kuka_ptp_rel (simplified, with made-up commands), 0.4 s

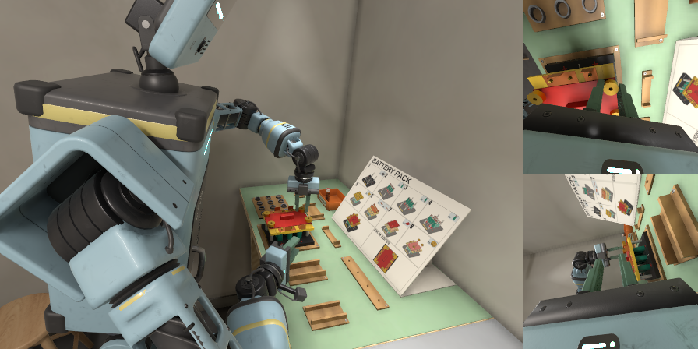R joints 49 31 -98 115 -67 -41 13, 326 70 131, 60 80 0, 0 0 -100, 28. L joints 94 63 -105 109 -101 70 125, 406 335 97, 0 0 -100, 97 -25 0, 25. Torso joints 501. Base. Camera 182 -563 633, 7 91 -40, 100 -8 0

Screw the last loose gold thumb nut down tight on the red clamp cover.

R: PTP_REL {A1 -0.04, A2 -0.01, A3 -0.01, A4 -0.06, A5 -0.04, A6 0.01, A7 0.07}
L: PTP_REL {A1 1.46, A2 -0.26, A3 -1.94, A4 -0.18, A5 0.68, A6 -0.77, A7 -47.30}
L: GRIP(15.4)
